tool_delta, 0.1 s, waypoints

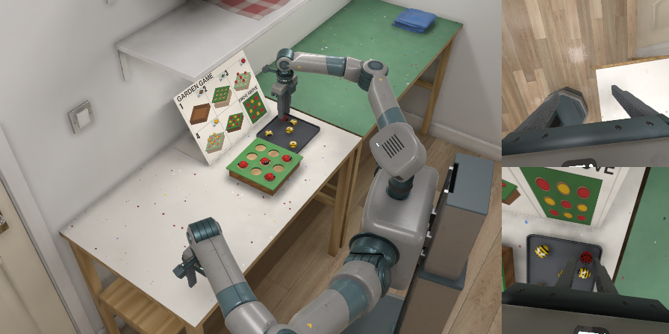R 115 1345 1735, 1 100 0, 57 0 82, 38. L -128 1218 774, 0 100 0, -80 0 60, 128. Base. Camera 1390, -1 69 72, 100 2 0

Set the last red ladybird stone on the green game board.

R500500524500500500500 L500500500500500500500 B500501500
